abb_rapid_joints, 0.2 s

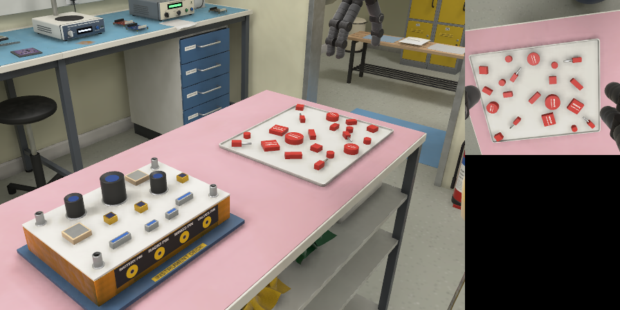R joints 132 73 -135 121 -80 7 58, 575 -521 323, 0 0 -100, 23 97 0, 141, tips 0 -83 177, 15 81 179, -15 81 179. Torso joints 900. Base. Camera 108 608 616, 54 -70 -46, -79 -61 0
MoveAbsJ [131.8,72.5,-135.5,120.9,-80.1,7.1,57.6], vmax, fine, tool0;
g_MoveTo 141.5;
Set_thumb [0.0,-83.0,177.1];
Set_index [15.2,81.0,178.7];
Set_middle [-15.2,81.0,178.7];
Set_torso [900.1];
Set_base [0.0,0.0,0.0];

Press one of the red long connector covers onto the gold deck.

MoveAbsJ [128.4,68.3,-135.5,119.6,-75.9,6.9,49.1], vmax, fine, tool0;
g_MoveTo 126.1;
Set_thumb [0.0,-74.9,176.6];
Set_index [15.2,70.9,178.1];
Set_middle [-15.2,70.9,178.1];
